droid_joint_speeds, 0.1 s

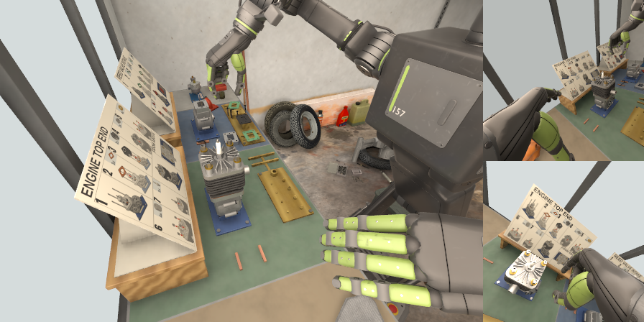R joints 132 51 -110 110 86 -75 61, 490 -216 386, -1 0 -100, 100 -5 -1, 24, tips 15 20 124, 16 73 126, 7 44 74, -10 40 66, -21 39 60. L joints 78 87 -62 123 112 -47 15, 410 231 358, 4 -51 -86, -88 38 -27, 96, tips 7 30 114, 22 -117 119, 4 -118 124, -14 -119 117, -38 -123 85. Torso joints 458. Base. Camera 610 321 623, -20 -73 -65, -95 30 -4

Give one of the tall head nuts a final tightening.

done
